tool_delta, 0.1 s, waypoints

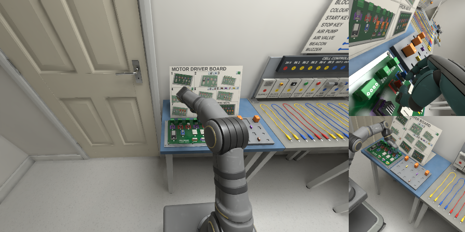R 168 509 504, 8 99 -15, 99 -7 9, 6, tips 14 26 90, 15 53 92, 6 37 61. Base. Camera 550, 0 67 74, 100 0 0

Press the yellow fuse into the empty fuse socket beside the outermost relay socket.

R498503493500499500499t500500500i500500500m500500501 B500500500
